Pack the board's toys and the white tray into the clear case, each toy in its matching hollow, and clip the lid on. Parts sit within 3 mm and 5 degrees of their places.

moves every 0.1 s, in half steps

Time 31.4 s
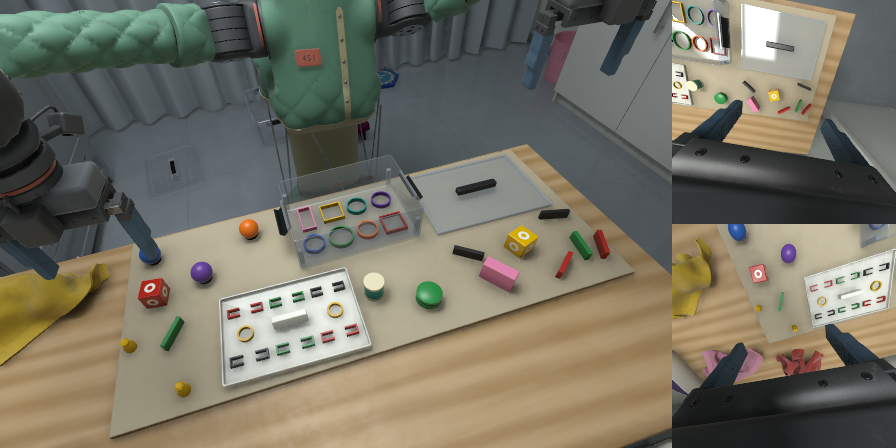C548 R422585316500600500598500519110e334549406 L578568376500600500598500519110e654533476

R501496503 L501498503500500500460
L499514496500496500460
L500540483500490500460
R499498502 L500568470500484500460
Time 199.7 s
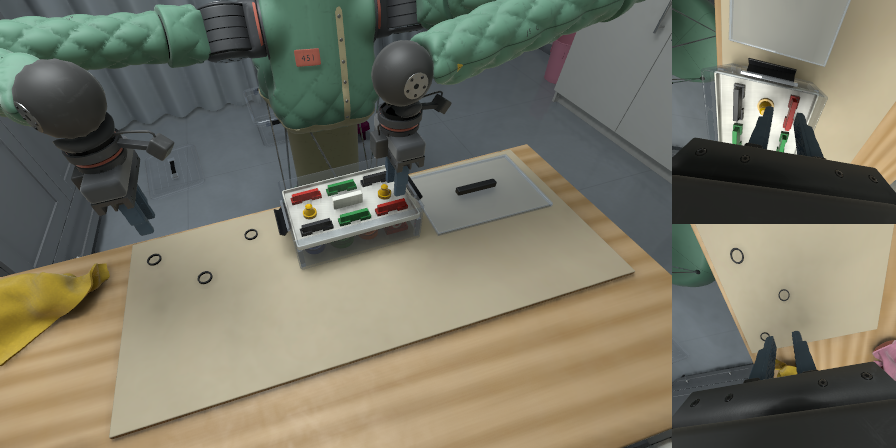C548 R416603348500600500528500404024e315557424 L522618379500600499527499404030e634546436

L607498546500502500500e578522580
L607496544e574526584
L606500544e569528586
L606504544e567532592
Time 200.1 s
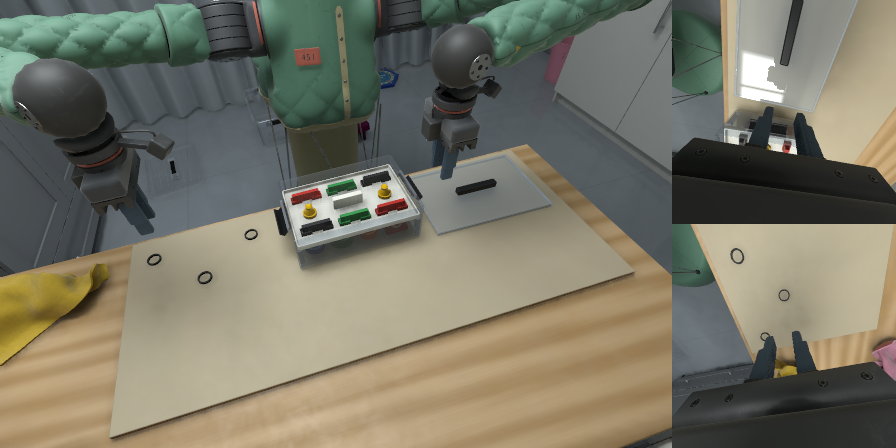C548 R416602348500600500528500404024e315557423 L545618389500600499526499403030e651550457

L598512541e557538584
L585522536e545536571
L563530526e533530552
L537530515
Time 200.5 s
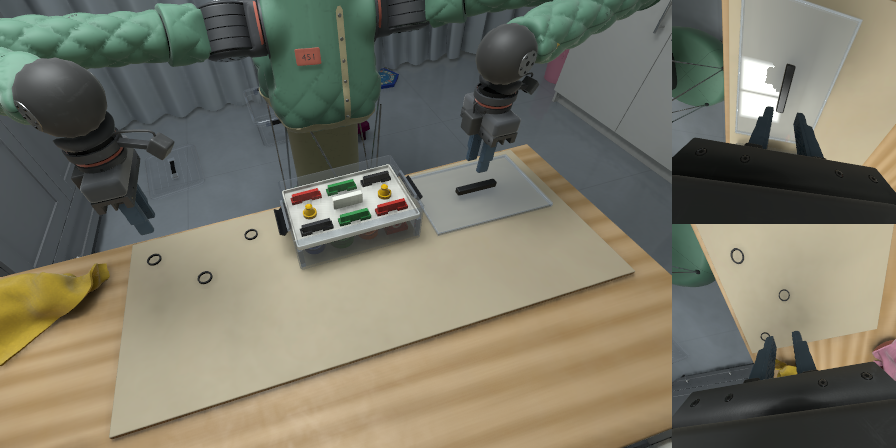C548 R416602348500600500528500404024e315557424 L562621396500600499526499403030e662557474

L516528508
L505522504
L501516503500502500500
L501510503
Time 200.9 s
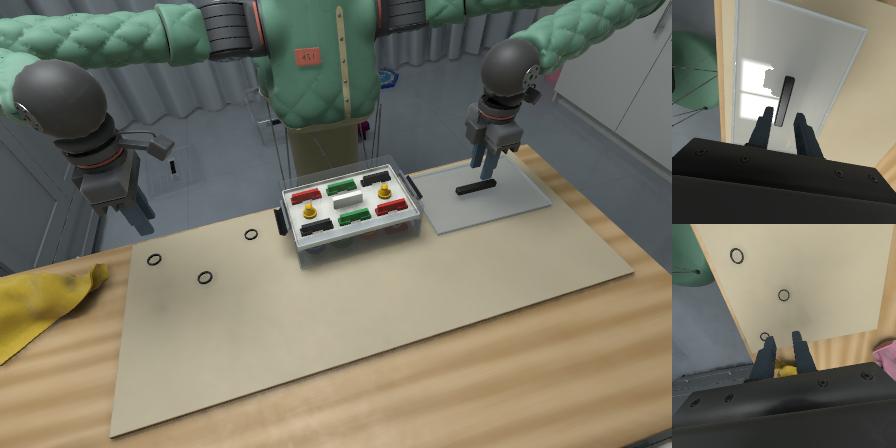C548 R416603348500600500528500404024e315557423 L566628397500600500525500403030e664560476

L501504503
L499502502
L499502502
hold
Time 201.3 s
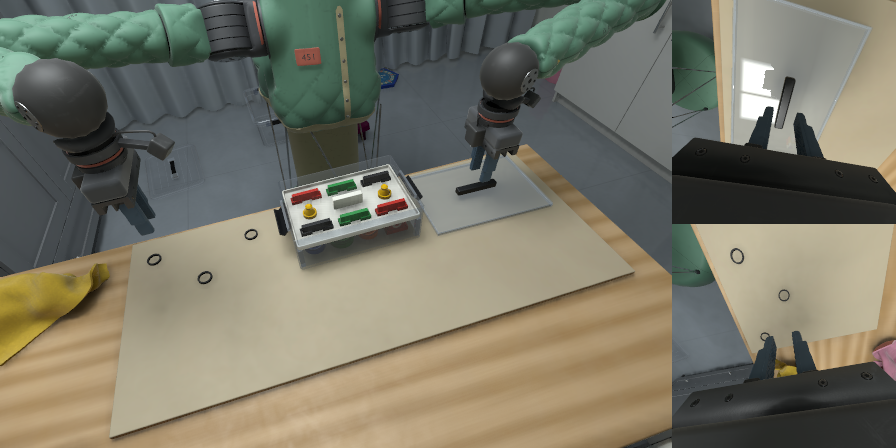C548 R416603348500600500528500404024e315557423 L566629397500600500525500403030e664561476

hold
hold
L501520503
L499542502
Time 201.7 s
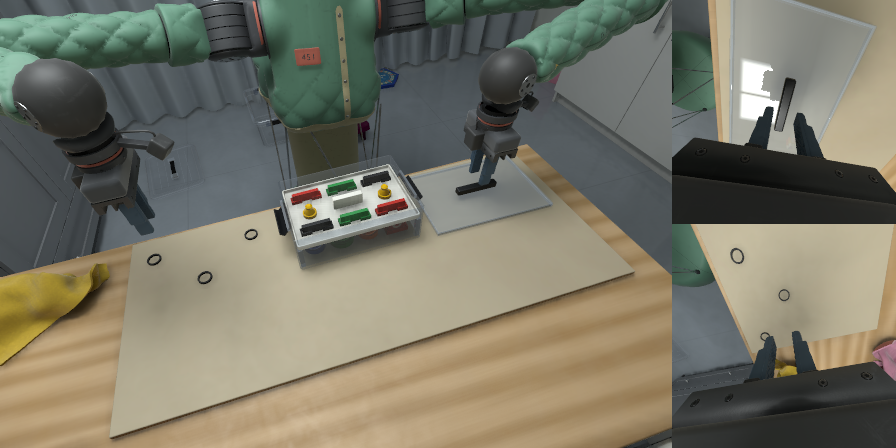C548 R416603348500600500528500404024e315557423 L566633397500600500525500403030e664562475

L499542502e495514483
L502530501
L501516503
L501508503
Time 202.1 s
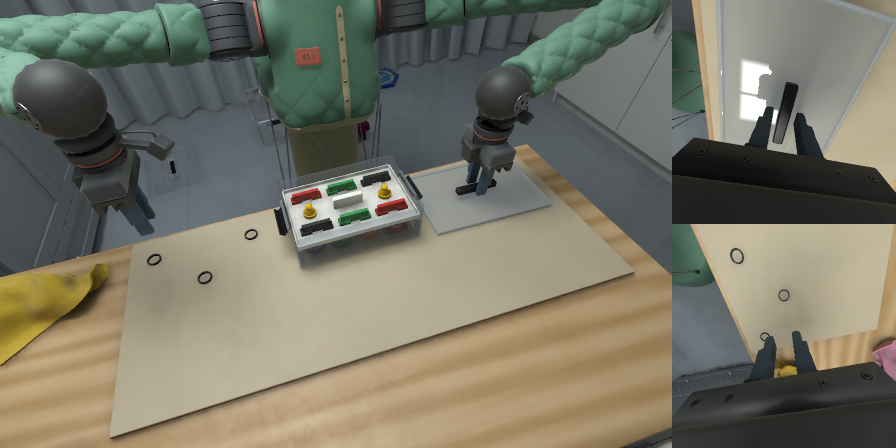C548 R416603348500600500528500404024e315557423 L566639397500600500525500403030e664564474

L499504502
hold
hold
L502496501500500500479
hold
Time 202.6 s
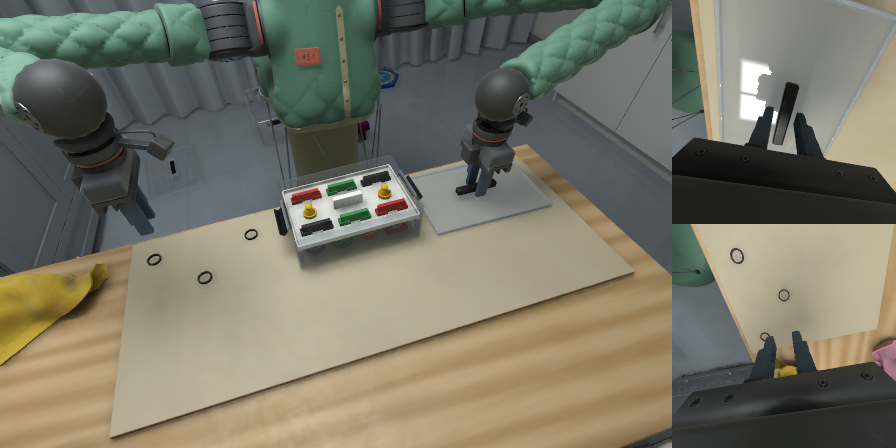C548 R416603348500600500528500404024e315557423 L565639397500600500525500403030e664565474

L501498503
hold
hold
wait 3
L499468502
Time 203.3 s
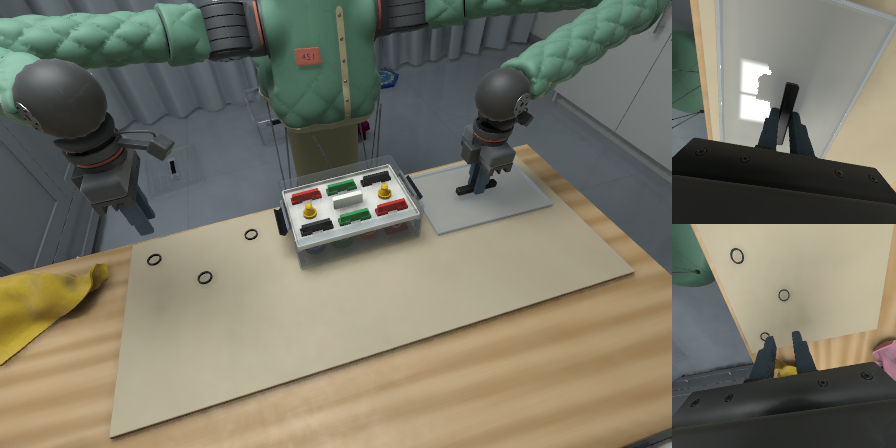C548 R416603348500600500528500404024e315557423 L566639397500600500525500403015e664565474

L499434502
L499404502e494464504
L494392500e488454498
L465402492e473452467
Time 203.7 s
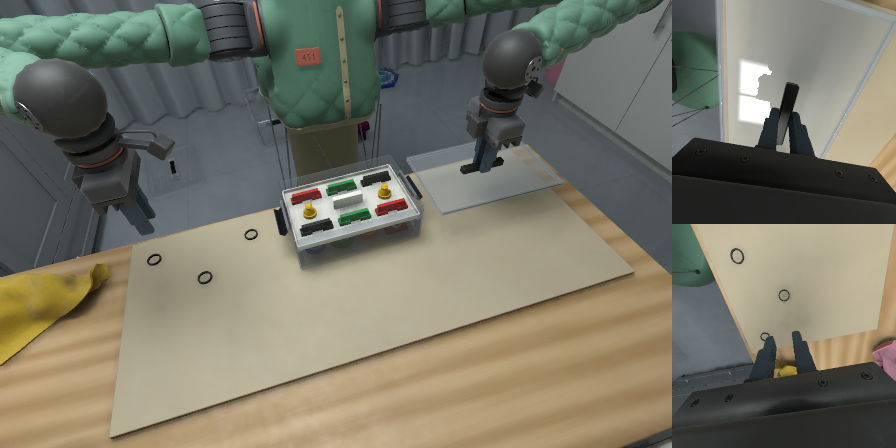C548 R416602348500600500528500404024e315557424 L565621397500600499525500403015e663557476

L433426485500498500500e459454437
L408460478e445460410
L397488474e434470398
L393500473e430476397
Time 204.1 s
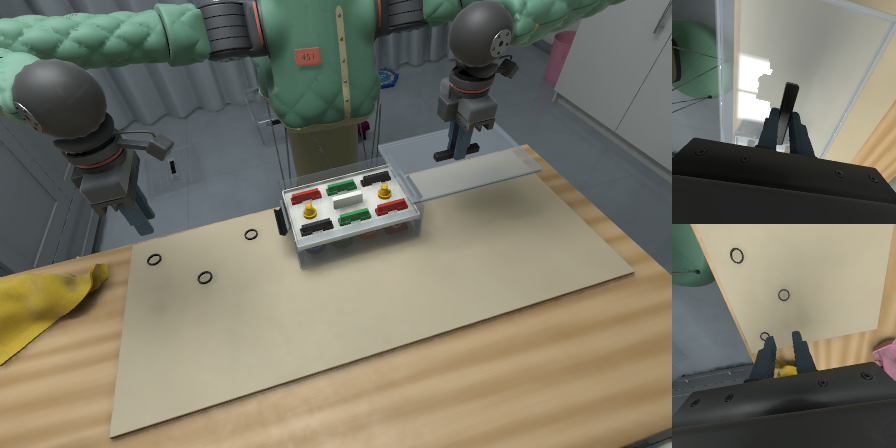C548 R416603348500600500528500404024e315557423 L550612393500600500526500403015e653548460

L390500474e423478399
L390498474499498502500e421480404
L390498476e414484406
L390498474e411488409
